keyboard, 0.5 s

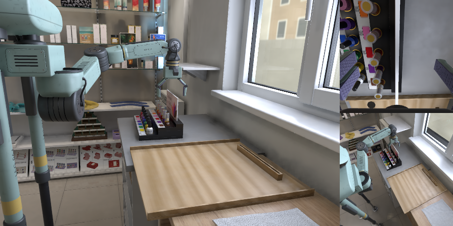R 14 235 1233, 0 100 0, 98 0 21, 119. Base. Camera 402, 1 25 97, 100 -2 0

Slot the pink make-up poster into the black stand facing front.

> r17
